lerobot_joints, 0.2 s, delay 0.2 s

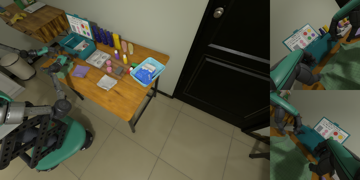R joints 47 25 -61 101 -8 -42 53, 587 56 769, 48 24 -84, 75 38 54, 30, tips 15 24 124, 21 69 125, 4 70 125, -13 70 122, -27 72 109. L joints -55 133 20 102 117 33 -12, 601 213 764, 46 -26 -85, -73 43 -53, 30, tips 15 -24 125, 21 -70 125, 4 -70 125, -12 -70 122, -28 -72 109. Torso joints 172. Base. Camera 229 -888 1528, 42 30 -86, 48 -87 -7
{"right_j1.pos": 46.9, "right_j2.pos": 24.6, "right_j3.pos": -61.0, "right_j4.pos": 100.9, "right_j5.pos": -7.7, "right_j6.pos": -42.1, "right_j7.pos": 53.4, "right_grip.pos": 31, "right_thumb_x.pos": 15.1, "right_thumb_y.pos": 24.5, "right_thumb_z.pos": 124.2, "right_index_x.pos": 21.0, "right_index_y.pos": 68.9, "right_index_z.pos": 125.0, "right_middle_x.pos": 3.9, "right_middle_y.pos": 69.7, "right_middle_z.pos": 125.1, "right_ring_x.pos": -12.7, "right_ring_y.pos": 69.9, "right_ring_z.pos": 121.8, "right_little_x.pos": -27.5, "right_little_y.pos": 72.0, "right_little_z.pos": 108.8, "left_j1.pos": -54.6, "left_j2.pos": 132.5, "left_j3.pos": 20.4, "left_j4.pos": 102.4, "left_j5.pos": 117.2, "left_j6.pos": 33.2, "left_j7.pos": -12.2, "left_grip.pos": 32, "left_thumb_x.pos": 15.2, "left_thumb_y.pos": -24.2, "left_thumb_z.pos": 124.5, "left_index_x.pos": 21.2, "left_index_y.pos": -69.5, "left_index_z.pos": 125.3, "left_middle_x.pos": 4.1, "left_middle_y.pos": -69.7, "left_middle_z.pos": 125.5, "left_ring_x.pos": -12.5, "left_ring_y.pos": -69.9, "left_ring_z.pos": 121.6, "left_little_x.pos": -27.9, "left_little_y.pos": -71.8, "left_little_z.pos": 109.2, "t1.pos": 171.7, "forward.pos": 0.0, "left.pos": 0.0, "turn_left.pos": 0.0}

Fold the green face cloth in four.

{"right_j1.pos": 52.9, "right_j2.pos": 26.9, "right_j3.pos": -61.5, "right_j4.pos": 108.8, "right_j5.pos": 5.7, "right_j6.pos": -57.2, "right_j7.pos": 49.6, "right_grip.pos": 31, "right_thumb_x.pos": 15.0, "right_thumb_y.pos": 24.2, "right_thumb_z.pos": 124.1, "right_index_x.pos": 21.0, "right_index_y.pos": 68.9, "right_index_z.pos": 125.0, "right_middle_x.pos": 3.9, "right_middle_y.pos": 69.0, "right_middle_z.pos": 124.9, "right_ring_x.pos": -12.8, "right_ring_y.pos": 69.5, "right_ring_z.pos": 121.6, "right_little_x.pos": -27.8, "right_little_y.pos": 71.7, "right_little_z.pos": 109.0, "left_j1.pos": -42.0, "left_j2.pos": 129.4, "left_j3.pos": 14.5, "left_j4.pos": 110.1, "left_j5.pos": 122.6, "left_j6.pos": 26.2, "left_j7.pos": -16.2, "left_grip.pos": 32, "left_thumb_x.pos": 15.1, "left_thumb_y.pos": -24.0, "left_thumb_z.pos": 124.4, "left_index_x.pos": 21.1, "left_index_y.pos": -69.8, "left_index_z.pos": 125.2, "left_middle_x.pos": 4.6, "left_middle_y.pos": -69.1, "left_middle_z.pos": 124.9, "left_ring_x.pos": -12.4, "left_ring_y.pos": -70.1, "left_ring_z.pos": 121.9, "left_little_x.pos": -28.0, "left_little_y.pos": -71.5, "left_little_z.pos": 109.2, "t1.pos": 171.6, "forward.pos": 0.0, "left.pos": 0.0, "turn_left.pos": 0.0}
